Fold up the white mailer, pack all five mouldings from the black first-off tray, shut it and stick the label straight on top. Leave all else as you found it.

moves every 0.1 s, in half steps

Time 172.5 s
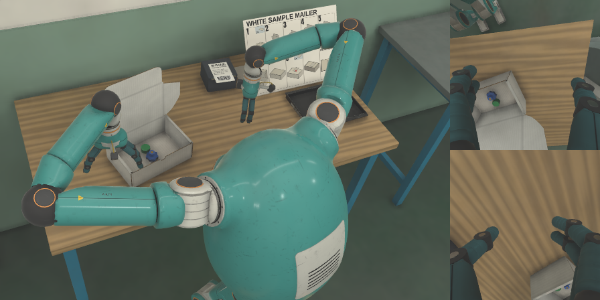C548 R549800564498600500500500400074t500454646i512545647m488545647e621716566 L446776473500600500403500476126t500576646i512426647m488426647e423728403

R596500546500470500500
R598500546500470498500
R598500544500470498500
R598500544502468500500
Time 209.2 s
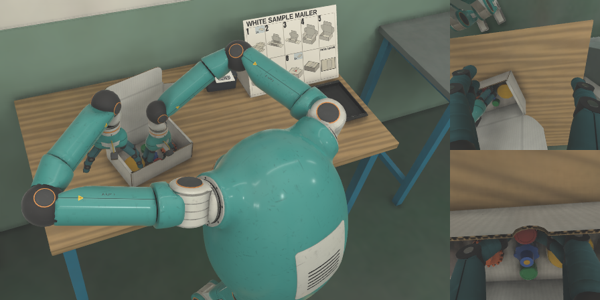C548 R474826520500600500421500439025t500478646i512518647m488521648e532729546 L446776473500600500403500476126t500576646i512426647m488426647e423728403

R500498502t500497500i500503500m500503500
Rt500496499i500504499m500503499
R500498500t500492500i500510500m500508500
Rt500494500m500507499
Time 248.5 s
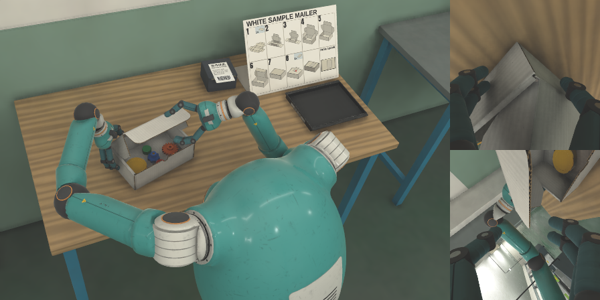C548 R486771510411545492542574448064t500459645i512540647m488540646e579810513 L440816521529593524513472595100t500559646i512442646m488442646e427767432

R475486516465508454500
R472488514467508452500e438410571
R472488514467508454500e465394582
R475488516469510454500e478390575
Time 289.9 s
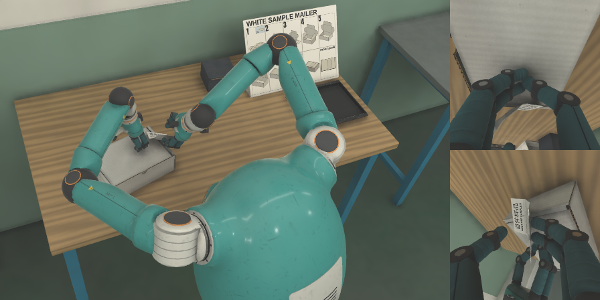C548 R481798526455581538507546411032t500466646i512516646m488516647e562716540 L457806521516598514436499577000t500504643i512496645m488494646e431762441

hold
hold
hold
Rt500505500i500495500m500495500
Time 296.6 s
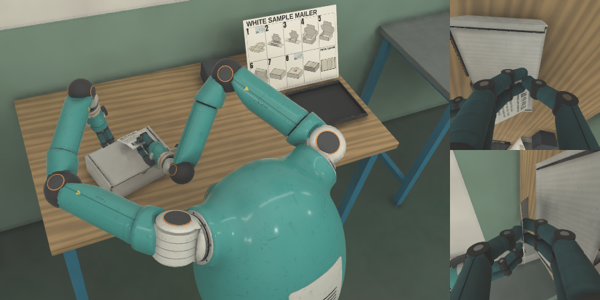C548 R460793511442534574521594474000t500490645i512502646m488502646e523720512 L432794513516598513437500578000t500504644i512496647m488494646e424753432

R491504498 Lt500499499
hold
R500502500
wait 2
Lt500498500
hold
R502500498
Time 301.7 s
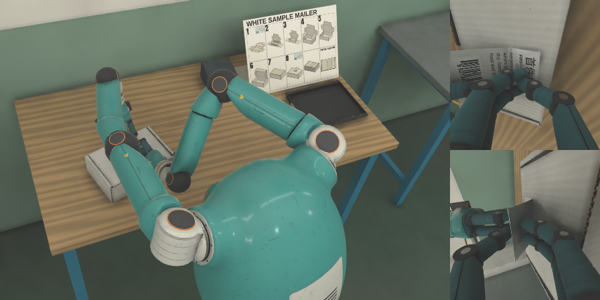C548 R459802510443534575521594474010t500475645i512502646m488503646e520729510 L449807525524595480440531574000t500497641i512495645m488496645e455750465

Lt500496497i500509497m500505498
R498502502 Lt500502500i500504499m500500501
Lt500505502i500501501m500497501
R500502500 Lt500505502
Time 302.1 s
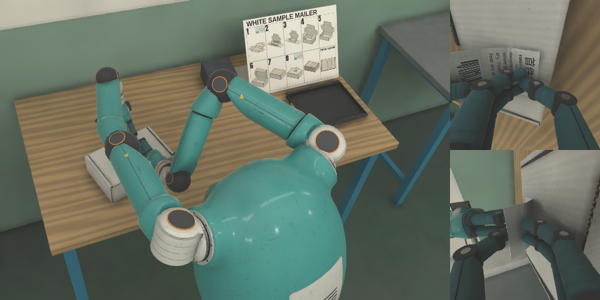C548 R459802511443534575521594474010t500475645i512502646m488503646e520729510 L449807525524595480440531574000t500501642i512495646m488494646e455750465

R503504497
R505506495 Lt500503501
R505504495 Lt500494496i500508497m500506497
R505502493e496496493 Lt500486491i500515493m500513493
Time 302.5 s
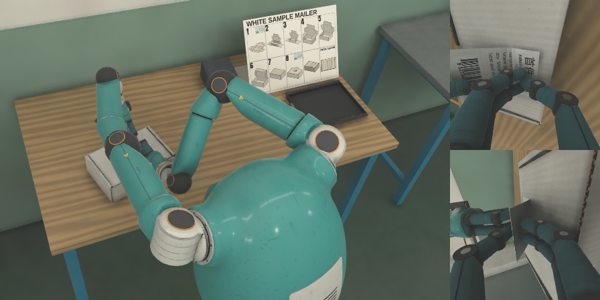C548 R460803510443534575521594474010t500475645i512502646m488503646e520729510 L449807525524595480440531574000t500501642i512495646m488494646e455750465

R505502493 Lt500482489i500519491m500516492
R505502493
R505504493 Lt500485491
R503502495
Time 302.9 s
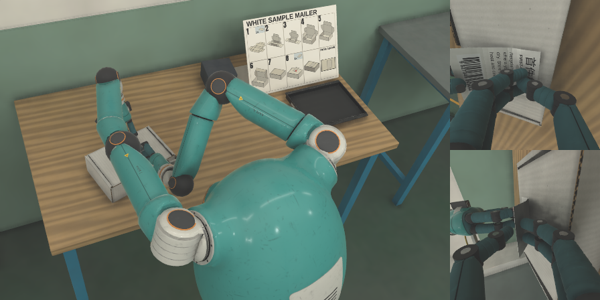C548 R461803508443534575521594474010t500475645i512502646m488503646e519729509 L449807525524595480440531574000t500497640i512495645m488496644e456750465

Lt500485491i500519491m500515492
hold
Lt500488493i500517493m500513494
Lt500494497i500512496m500508497
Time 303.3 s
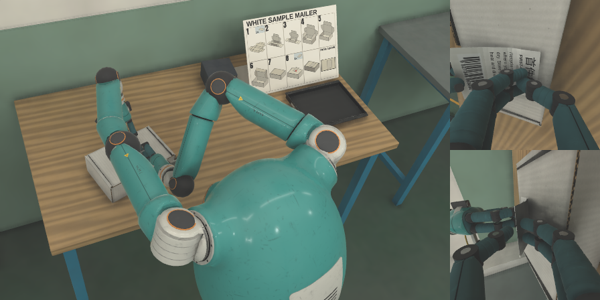C548 R462803507443534575521594474010t500475645i512502646m488503646e519729509 L449807525524595480440531574000t500497641i512495645m488496645e456750465

R502502498 Lt500500499i500507498m500503499
R508502490 Lt500506502i500502500m500498501
R513502483 Lt500506502i500501501m500498501
R515500482 Lm500498501
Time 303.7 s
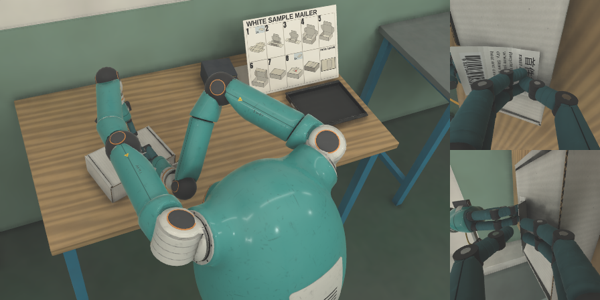C548 R464803505443534575521594474010t500475645i512502646m488503646e519730508 L449807525524595480440531574000t500501642i512495646m488494646e456750465

R516500480
R518500478
R518496478
R518492482
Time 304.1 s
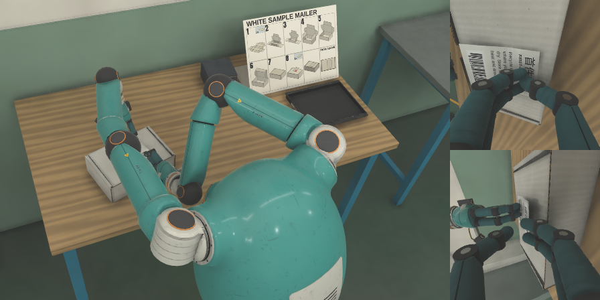C548 R468803500443534575521594473010t500475645i512502646m488503646e518730507 L449807525524595480440531574000t500502642i512495646m488493646e456750465

R514494489 L498516500
R505498497
hold
R498500502 Lt500503501
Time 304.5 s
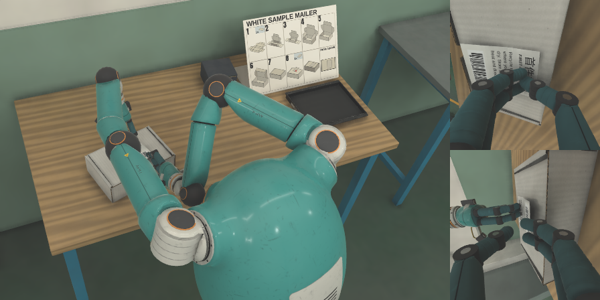C548 R469802499443534575521594473010t500475645i512502646m488503646e518730506 L449807525524595480440531574000t500502642i512495646m488493646e456750465

hold
R507490511493500495500e511476512 L498510502502500502500m500500499
R522472524483500487500 L501500504505500503500
R533462538477500480500 L501494506512500508500m500501500
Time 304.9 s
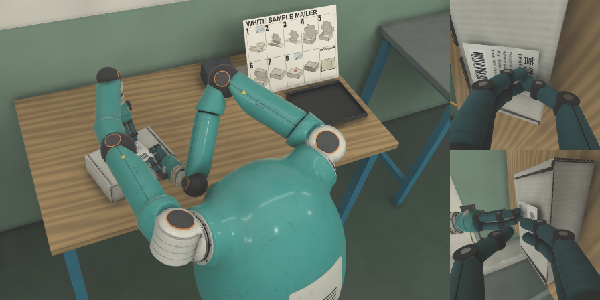C548 R473798502445543572527590466010t500475645i512502646m488503646e521725510 L449807526522596482440528575000t500503643i512495647m488493646e453750464

R539462545475498479500 L506490509518500516500
R539468547473498479500 L510490506521500522500
R537474547473500479500e592444562 L511496506520502524500
R538478549473500479500e596450553 L509506504517502521500
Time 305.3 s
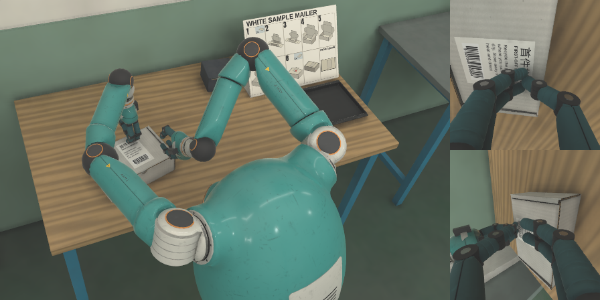C548 R481792512453564560540576450010t500475645i512502646m488503646e540711525 L451805528505600497438506578000t500504643i512496647m488494646e442752456

R538478553473500479500e601458547 L507512503511500512500t500500501
R536478553473500479500 L503512497507500505500i500501499m500501499
R536482553475498479500 L508510490502500502500
R536478553478498482500 L513506483
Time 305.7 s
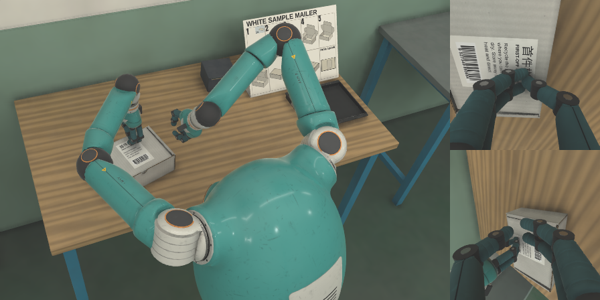C548 R490787524464581546551558437010t500475645i512502646m488503646e561704534 L452807527501600502437499578000t500504644i512497646m488494646e439754452

R540478559480500486500e586482518 L517504476m500501500
R531484546486500491500 L522504471
R515492521 L526504468
R503498505500500498500 L526502468
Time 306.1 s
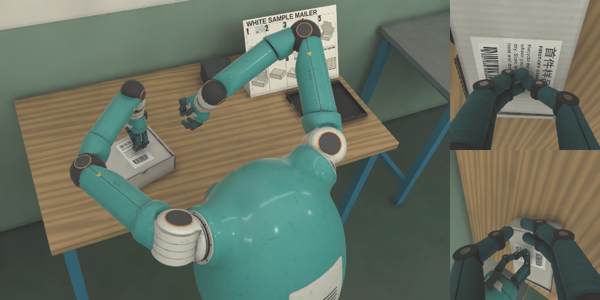C548 R495784531468587539554550433010t500475645i512502646m488503646e575702537 L457807520500600502437499578000t500504644i512496646m488494646e435756448

L526502468
L526502468
L524502470
L523500472e495514487
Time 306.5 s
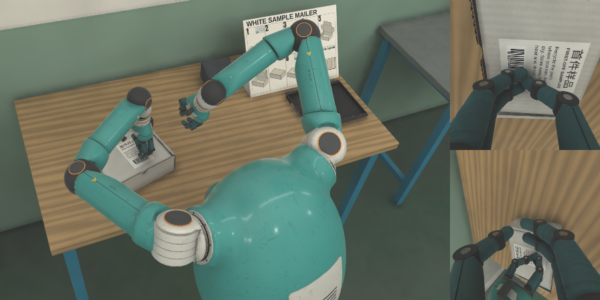C548 R495784531468587539554550433010t500475645i512502646m488503646e575701537 L462807514501600502437499578000t500504644i512496646m488494646e432757445

R500502500 L521500477
L515500482i500501500
hold
hold
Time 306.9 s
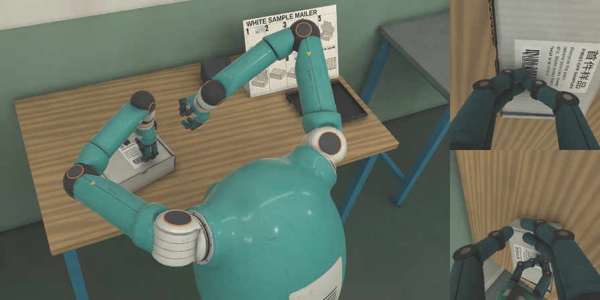C548 R495785531469587539554550433010t500475645i512502646m488503646e575701537 L465807511501600502437499578000t500504644i512496647m488494646e432759443

hold
hold
Lt500499500
R502500500
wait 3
L502506500
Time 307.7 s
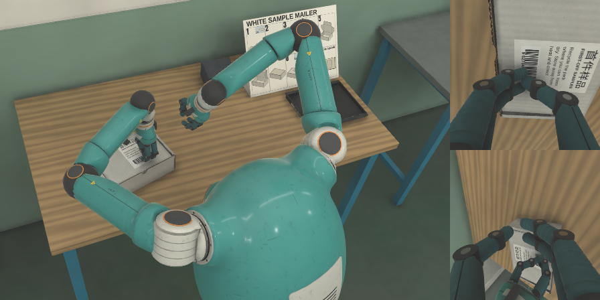C548 R496784531469587539554550433010t500475645i512502646m488503646e575701537 L465807511501600501437499578000t500504644i512495647m488494646e432759443

L502508500i500502499
L500508500
Li500501500
L498494500
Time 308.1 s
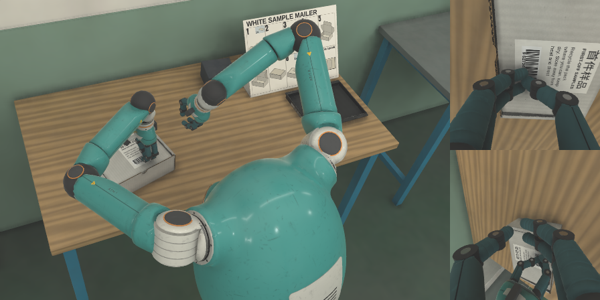C548 R496785531469587539554550433010t500475645i512502646m488503646e575701537 L465807511501600501437499578000t500504644i512496646m488494646e432759443

L491482504
L461478525
L432482546
L420494557
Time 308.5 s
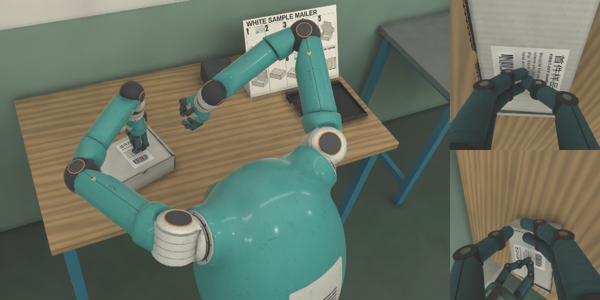C548 R496784531469586539554550433010t500475645i512502646m488503646e575701537 L455803517501600501437500578000t500504644i512496647m488494646e432756445

L426506553
R500502500 L451518536
L481524516
L500518500
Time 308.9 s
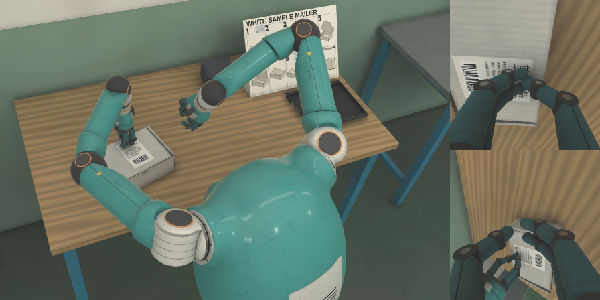C548 R496785531469587539554550433010t500475645i512502646m488503646e575701537 L446806524501600501437500578000t500504644i512496646m488494646e436755449

L510508488
L518508478
L523508472
L526508468t500491495i500506497m500507497
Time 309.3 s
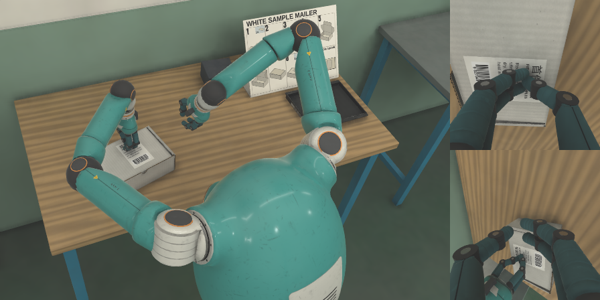C548 R496785531469587539554550433010t500475645i512502646m488503646e575701537 L450807520501600502437499578000t500504644i512498646m488495646e434756446

L527508465t500482489i500513493m500513493
L527508465t500478486i500516491m500516491
L527506465t500480488
L527506465t500481489i500515492
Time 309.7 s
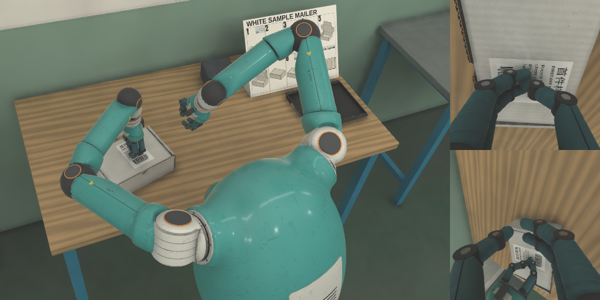C548 R496785531469587539554550433010t500475645i512502646m488503646e575701537 L455807513500600502437499578000t500500642i512499644m488497644e431758442

L526506468
L522504471
L519504475
L513504485
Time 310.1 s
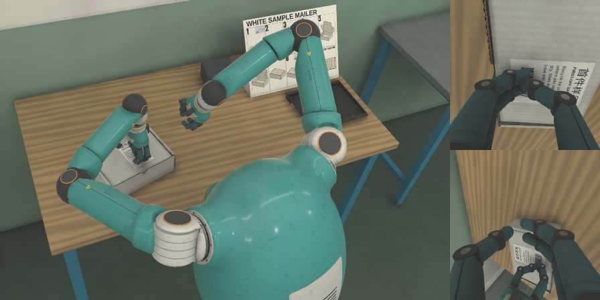C548 R496785531469587539554550433010t500475645i512502646m488503646e575701537 L459808507501600502437499578000t500500642i512499644m488497644e429759439

L507504492t500484491i500513494m500512494
Lt500490494i500508496m500507496
Lt500496498i500503499m500502499
R503498503t500506500i500514500m500515500 L502502498t500500499i500499500m500499500
R512488516t500497500i500522500m500519500 L502488498t500507500i500493501m500494501
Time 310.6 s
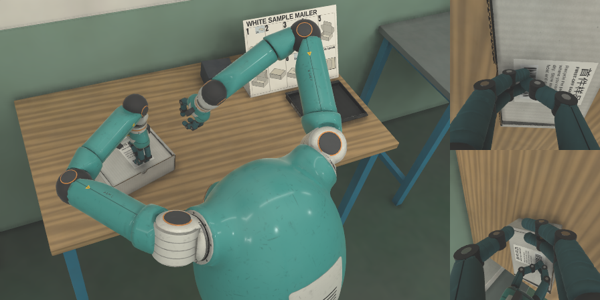C548 R496784532469587539554550433013t500477645i512507646m488509646e575701537 L460807507501600501437499578000t500502643i512497645m488495645e429759438

R525478531t500495500m500520500 L497470497500500498500t500520502i500482502m500483502
R543468548i500517500m500515500 L480450484505500495500t500523502i500474502m500479502
R554464558 L465442471510500490500t500523502m500480501
R548472551 L457452464510500488500m500488500
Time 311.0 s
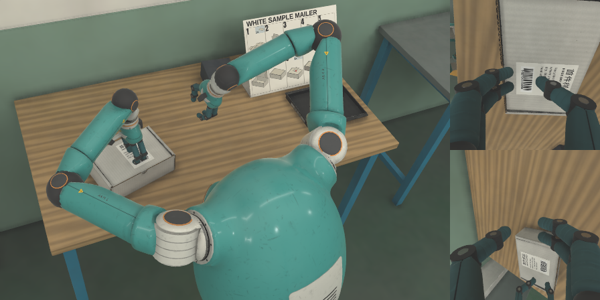C548 R506777543468586539554550433038t500471645i512527646m488527646e590701538 L455796503506600506437499578035t500526645i512474647m488474647e424755433

R537484539e552498495 L458466466506500490500t500507500
R530490534 L458474468505500493500t500502500m500498500
R527488531 L458472466505500493500i500500499
R518496518 L444470451506500490500
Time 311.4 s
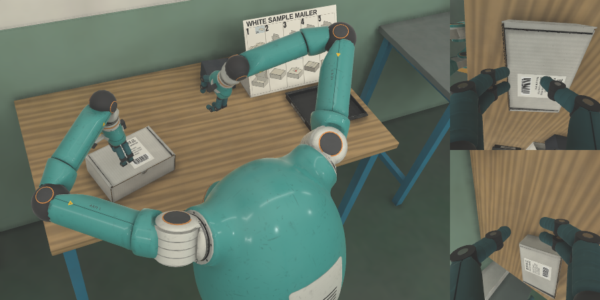C548 R512775550469587539554550433040t500471645i512528646m488528646e601701537 L445790495512599511437499578042t500530645i512471647m488471647e419752421

R506498507 L425462441508500490500t500499500m500501499
L418466434i500501500m500501500
L420472436
L425480441
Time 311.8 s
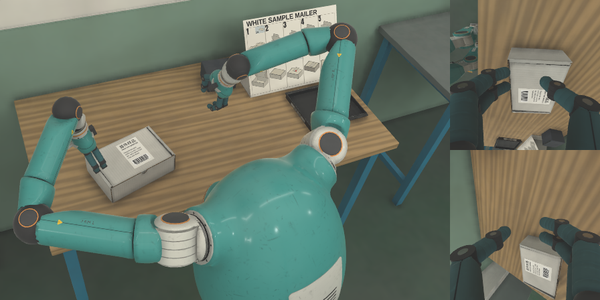C548 R512775550469587539554550433040t500471645i512528646m488528646e601702537 L428783481516598514437499578041t500530645i512472647m488472647e415748403

L435486447
L460494466
L485498489
hold
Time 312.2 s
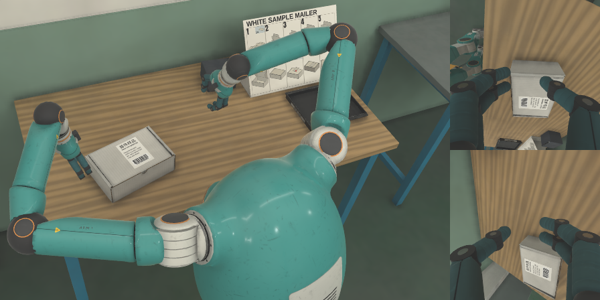C548 R512775550469587539554550433040t500471645i512528646m488528646e601702537 L421782475516598514437499578041t500530645i512472647m488472647e414746395

L500500502
hold
hold
hold
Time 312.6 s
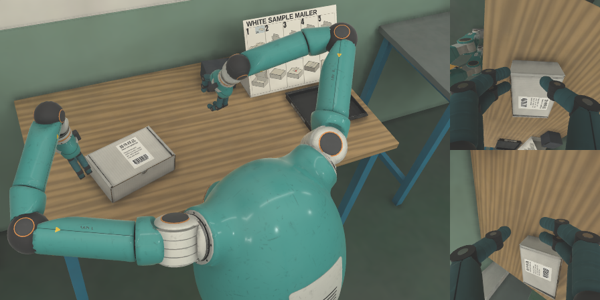C548 R512775550469587539554550433040t500471645i512528646m488528646e601702537 L421782475515598513437499578041t500530645i512472647m488472647e414746395

hold
hold
hold
hold
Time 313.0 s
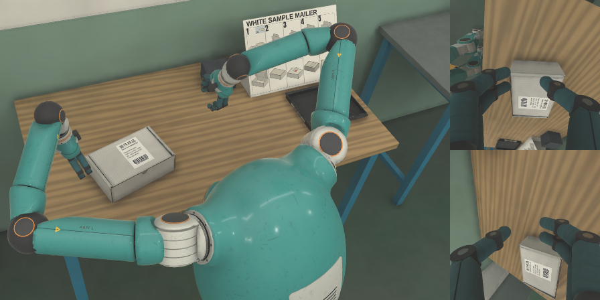C548 R512775550469587539554550433040t500471645i512528646m488528646e601702537 L421782475515598513437499578041t500530645i512472647m488472647e414746395

done
